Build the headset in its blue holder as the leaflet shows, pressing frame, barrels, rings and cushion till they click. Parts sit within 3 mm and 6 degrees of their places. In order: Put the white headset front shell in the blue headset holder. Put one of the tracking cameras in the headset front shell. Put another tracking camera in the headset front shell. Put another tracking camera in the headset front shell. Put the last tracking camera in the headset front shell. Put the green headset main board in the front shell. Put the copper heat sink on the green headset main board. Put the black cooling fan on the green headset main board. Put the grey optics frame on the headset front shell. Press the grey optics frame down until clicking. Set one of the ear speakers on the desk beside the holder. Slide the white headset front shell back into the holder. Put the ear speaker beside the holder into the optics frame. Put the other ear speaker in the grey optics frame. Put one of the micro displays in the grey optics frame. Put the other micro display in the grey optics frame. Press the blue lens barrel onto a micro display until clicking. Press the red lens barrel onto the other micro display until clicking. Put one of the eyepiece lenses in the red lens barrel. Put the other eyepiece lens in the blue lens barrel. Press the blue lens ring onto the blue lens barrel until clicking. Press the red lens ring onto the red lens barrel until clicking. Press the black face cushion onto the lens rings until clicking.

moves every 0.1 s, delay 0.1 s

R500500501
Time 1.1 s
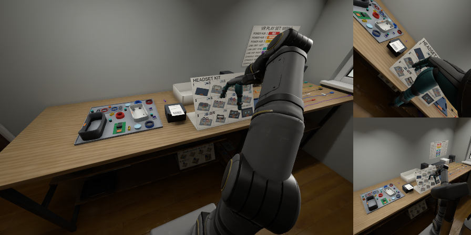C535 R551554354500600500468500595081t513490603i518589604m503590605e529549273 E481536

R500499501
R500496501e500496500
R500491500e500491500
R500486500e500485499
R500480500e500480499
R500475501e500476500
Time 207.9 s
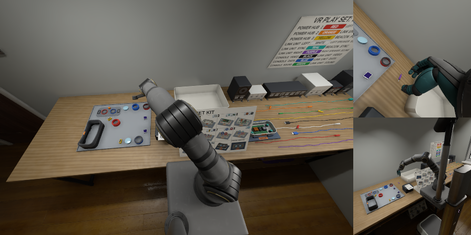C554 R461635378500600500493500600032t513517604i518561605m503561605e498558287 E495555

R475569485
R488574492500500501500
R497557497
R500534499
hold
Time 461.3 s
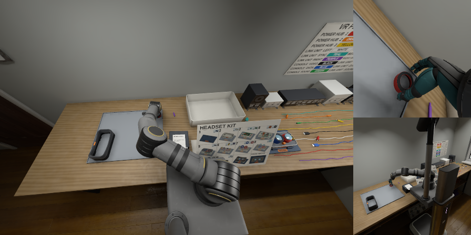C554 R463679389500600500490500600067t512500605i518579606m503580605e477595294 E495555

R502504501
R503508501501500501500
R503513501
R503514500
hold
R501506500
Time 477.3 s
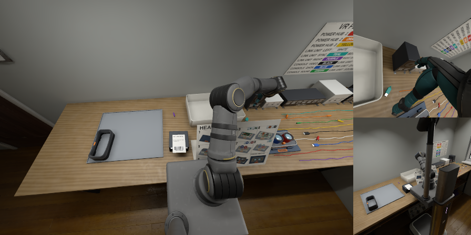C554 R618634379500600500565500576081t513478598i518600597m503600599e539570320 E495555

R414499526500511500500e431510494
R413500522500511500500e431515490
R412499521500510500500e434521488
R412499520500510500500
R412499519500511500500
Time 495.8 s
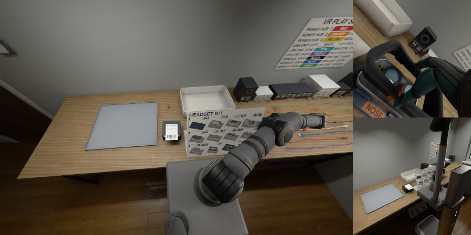C554 R653662353499600500490500599081t513486602i518590604m504584606e587596304 E495555

hold
Rt499512503i500491503
hold
hold
hold
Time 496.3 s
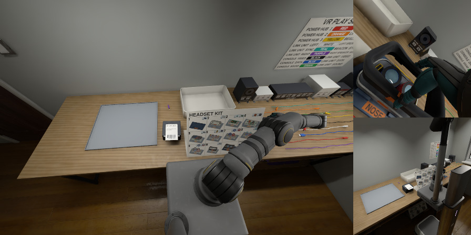C554 R653662353499600500490500599081t513485602i518591603m503586606e587596304 E495555

hold
R499500500
R498500500
hold
hold
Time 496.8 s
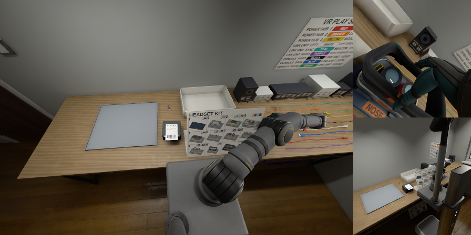C554 R652663353499600500490500599081t513483601i518592603m503587606e587596304 E495555

hold
hold
R500501500500500501500
R501503499499500503500
R501505499499500505500
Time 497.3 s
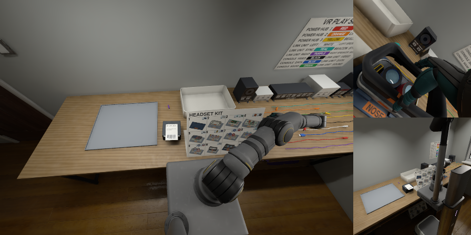C554 R652663353498600500490500599081t513481600i518593603m503588606e587596304 E495555

R502506498498500506500
R501507498498501505500
R500507498499501504500
R499507499
R499507500
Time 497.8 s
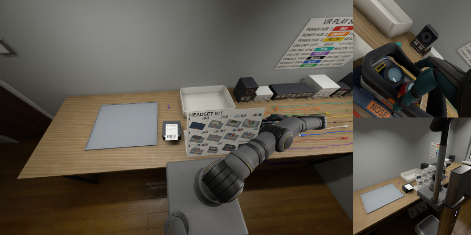C554 R653665352492600498491501600081t513481600i518593603m503588606e590603301 E495555

R500508500500500500500
R500508501
R500507501
R499506501
R499505500
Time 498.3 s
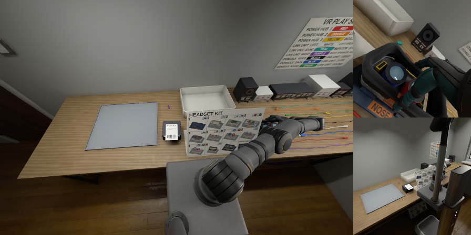C554 R653668352491600498491501600081t513481600i518593603m503588606e591606300 E495555

hold
hold
R500501501
R500500502
R500501502
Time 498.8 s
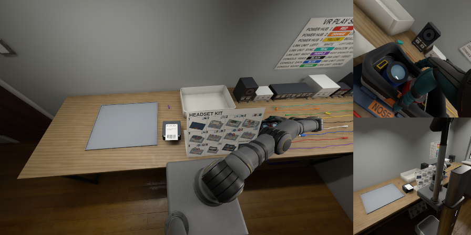C554 R653670352491600498491501600081t513481600i518593603m503588606e591606300 E495555

R499501502
R499503501
R499503501
hold
R500500501
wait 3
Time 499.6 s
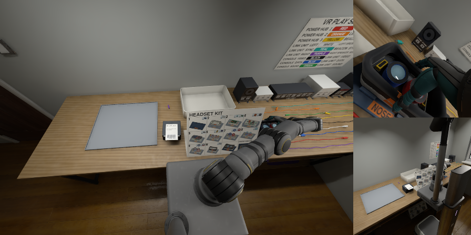C554 R653670353491600498491501600081t513481600i518592603m503587606e591607299 E495555

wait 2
Rt499519506i499488504m500489501
R499501501t499530506i499481505m500485500
R499503500t499542506i499474506m501481500
R499505500i499474505
R499507500
R500509500t500542506m500482499
R500510500
R500512500
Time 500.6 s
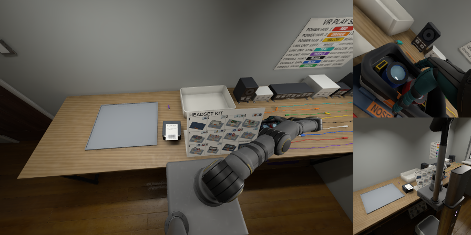C554 R653670353492600499491500600081t512480599i518591603m504585606e591608300 E495555

R500514499t501546506i499470505m500484499
R500500501500500500500
R500500500
hold
hold
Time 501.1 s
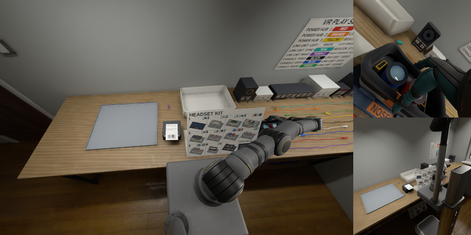C554 R653670353492600499491500600081t513480599i518590604m503585606e591608299 E495555

hold
hold
R500502499500500500500
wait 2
R500501500t500534507i499478504m500488499
Rt500511504i500493502m500496500
R500500500t500499500i500501500m500501500
Rt500499499i500501499m500501500
R500500499501500498500t500497498i500501499m500501500
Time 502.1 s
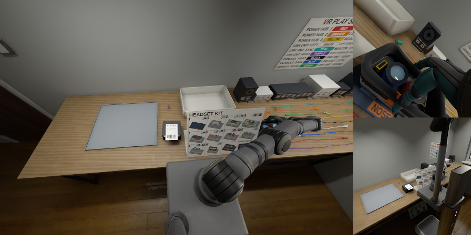C554 R652670353491600498490501600081t513480599i518592603m503587606e591607300 E495555

R500501499501500497500t499497498i500501499m500501500
R500502497501500495500t500497497i500506497m500507497
R500504496501501495500t500495496i500512492m500513493
R499504496501501495500t500496496i500514489m500513492
R499504497501500495500t499500499i500513487
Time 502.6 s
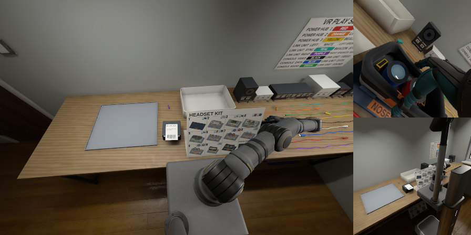C554 R653670352495600499491500600081t513475596i518597601m503594603e589602302 E495555

R499504498500500496500i500503495
R499503499t500503501i500498501
Ri500496504
Ri500497503
Rt500501501
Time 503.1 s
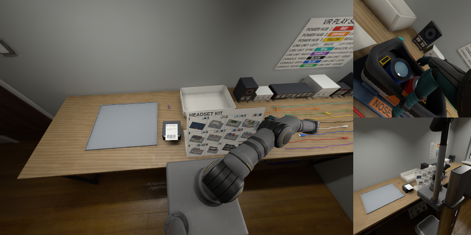C554 R653672351500600500491500600081t513475594i518604594m503603597e588599304 E495555

hold
Rt500501501
hold
Rt500501501i500498502m501497502
Rt500504502i500496503m501495503
Rt500504503i500495504
Ri500494503m500496503
Rt500498499i500494504m500496503
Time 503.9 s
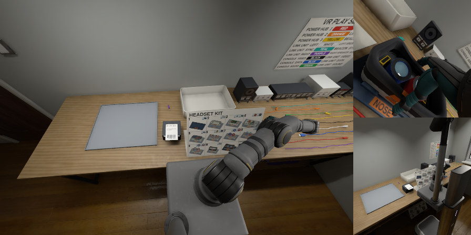C554 R653672351500600500491500600081t513479597i517599598m504599600e588599304 E495555

Ri500499501m500496503
Rm500495503
Rt500499499m500495503
Ri500499500m500495502
Ri500497501m500499500
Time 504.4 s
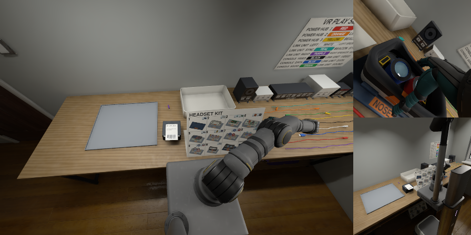C554 R653672351500600500491500600081t513477596i518598599m504592604e588599304 E495555

Rt500504502i500493503m500498500
Rt500508504i500491504m500496500
Rt500511505i500489504m500495501
hold
R500501499i500490503m500495501
Ri500491504m500494501
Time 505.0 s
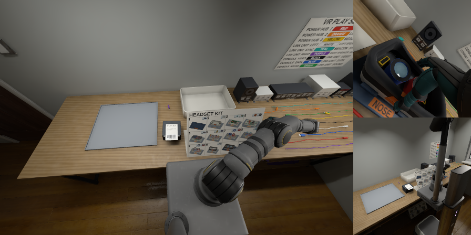C554 R653672351500600500491500600081t512483600i517594601m504590605e588599304 E495555

hold
Rt501504501
hold
Rt501507502i499484505m500493501
R500503499t501518505i499477506m500488502
R500505499t502528505i499471505m500485501
R500507499m500485501
R499508499t501529505
R499510499m499484501
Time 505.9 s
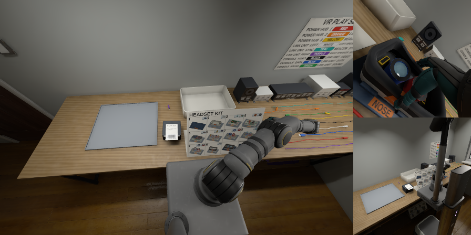C554 R653672352500600500491500600081t513485601i517592602m504590605e588599304 E495555

R499512500t501528505
R499513500
R500515500t502531505i500476505m500486501
R500516499
R501501501500500500500
R500501501
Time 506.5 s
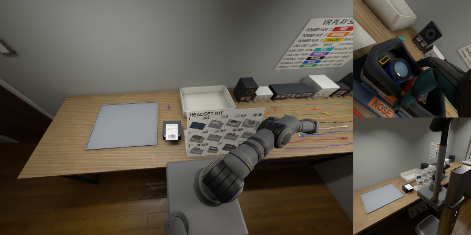C554 R653672352501600500491500600081t513485601i518593601m504590605e589600304 E495555

hold
hold
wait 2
R499502500
hold
hold
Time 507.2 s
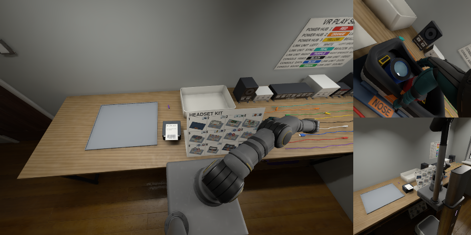C554 R653672351501600499491501600081t514485601i518593601m504591605e588599304 E495555

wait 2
R499501501t500517504i500487504m500492501
Rt501500500i500500501m500499500
R499500501t500499500i500501500m500501500
R499499501t500498499i500499500m500501499
R499498501t500499499i500499500m500502499
R499497501t501499499i500500499m500502498
R499494500t501494495i500508494m500510493
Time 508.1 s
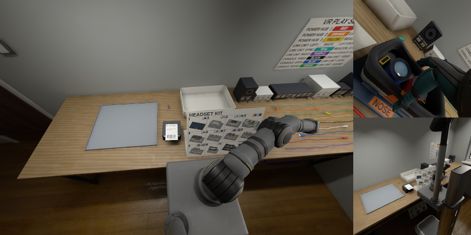C554 R653672351500600500491500600081t513482600i518597600m504594604e588599304 E495555

R500489500t500492493i500509493
R500476500t499495496i500505496m499507495
R500463500t499499499i500500501
R499452500i500498502
R499450500
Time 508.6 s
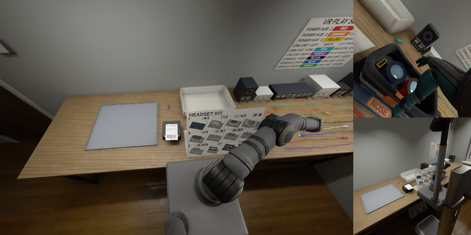C554 R653666351500600500491500600081t513475595i518604594m504603597e587595304 E495555

R499462500
hold
hold
hold
hold
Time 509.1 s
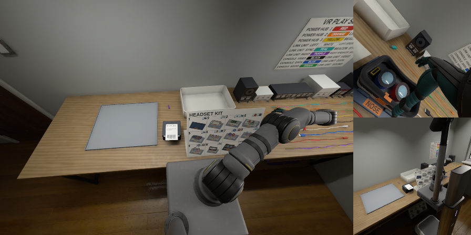C554 R653652351500600500491500600081t512476595i518603596m503604597e585588303 E495555

hold
hold
hold
hold
hold
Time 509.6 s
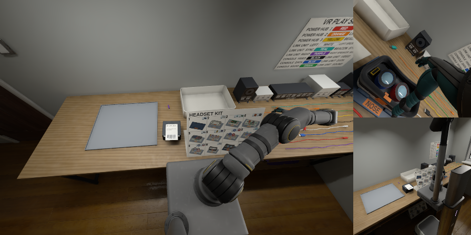C554 R653652351500600500491500600081t512476595i518603596m503604597e585588303 E495555

hold
hold
hold
hold
hold
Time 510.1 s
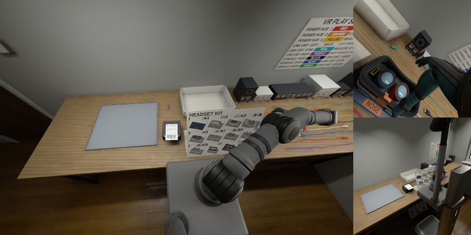C554 R653652351500600500491500600081t512476595i518603596m503604597e585588303 E495555

done
